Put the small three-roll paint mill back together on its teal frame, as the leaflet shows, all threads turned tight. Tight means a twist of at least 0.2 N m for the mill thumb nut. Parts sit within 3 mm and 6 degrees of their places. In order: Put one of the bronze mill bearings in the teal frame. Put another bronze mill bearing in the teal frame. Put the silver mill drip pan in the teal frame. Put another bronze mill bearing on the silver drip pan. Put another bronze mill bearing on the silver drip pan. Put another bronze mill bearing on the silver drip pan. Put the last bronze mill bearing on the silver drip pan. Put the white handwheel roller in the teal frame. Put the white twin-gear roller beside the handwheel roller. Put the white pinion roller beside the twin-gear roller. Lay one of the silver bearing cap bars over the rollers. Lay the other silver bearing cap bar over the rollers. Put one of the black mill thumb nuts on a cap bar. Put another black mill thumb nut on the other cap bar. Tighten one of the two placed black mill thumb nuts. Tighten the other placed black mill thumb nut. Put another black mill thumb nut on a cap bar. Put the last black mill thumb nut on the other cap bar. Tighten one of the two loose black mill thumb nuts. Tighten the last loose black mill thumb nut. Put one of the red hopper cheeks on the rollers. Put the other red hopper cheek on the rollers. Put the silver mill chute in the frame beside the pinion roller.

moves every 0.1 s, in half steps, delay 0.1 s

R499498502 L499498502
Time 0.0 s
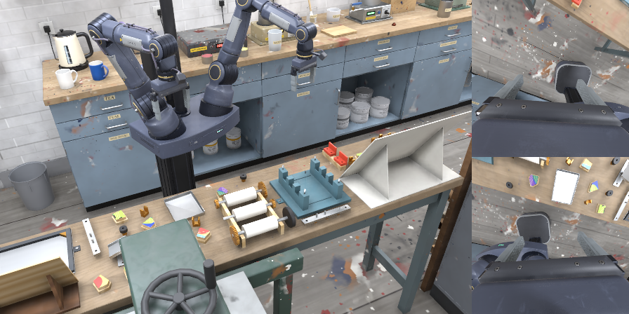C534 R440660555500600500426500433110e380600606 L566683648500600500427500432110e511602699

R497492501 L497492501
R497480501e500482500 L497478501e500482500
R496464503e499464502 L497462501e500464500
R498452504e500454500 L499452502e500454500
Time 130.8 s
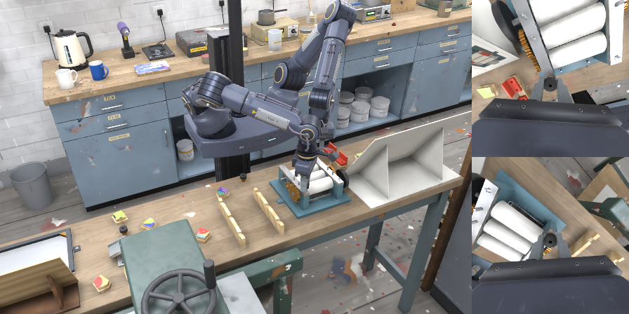C534 R550714513500600500451500413024e479628534 L567714562500600500401500514024e590599612

R500496502500608500500e512488512 L501498504500608500500
R500496502500610500500 L501498504500610500500
R500496502500608500500 L502496502500606498500
R500496502500608500500 L502496502500608498500
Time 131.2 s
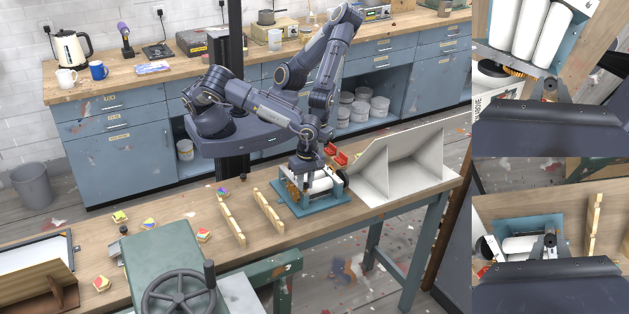C534 R550714513500600500404500473024e482625537 L567714562500600500440500580024e595603613

R500496502500608500500e516488514 L504496503500608500500
R500496502500608500500 L504496503500608500500
R500496502500610500500 L504496503500610498500
R500496502500610500500 L504496503500608498500e528522500
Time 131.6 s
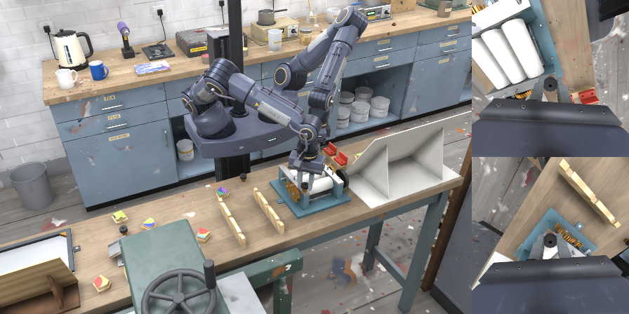C534 R550714513500600500413500549024e485621540 L567714562500600500514500599024e600606614

R500496502500608500500 L504496503500608498500
R500496502500606500500e516490516 L504496501500608500500
R500496502500608500500 L502496500500608500500
R500496502500610500500 L502496500498608498500
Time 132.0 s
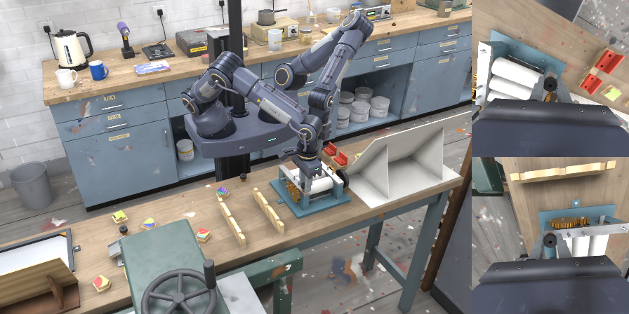C534 R550714513500600500472500596024e489618545 L567714562499600500580500560024e606611614

R500496502500604500500 L502496500498602500500
R500496502500564500500 L502496500500564500500
R500496502500526500500 L502496500498526500500
hold
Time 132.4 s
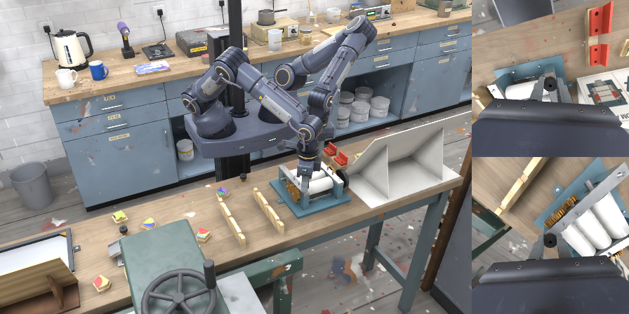C534 R550714513500600500530500595024e493616549 L567714563500600500600500506024e610615614

hold
R500496502500498500511 L502496500500498500511
hold
hold
hold
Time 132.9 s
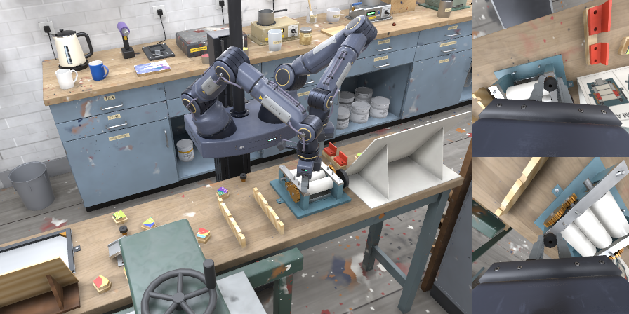C534 R550714513500600500530500595024e493616549 L567714563500600500600500506024e610615614

hold
hold
R496498501500494500500 L496498501500492500500
R498498502500458500500 L498498502500456500500
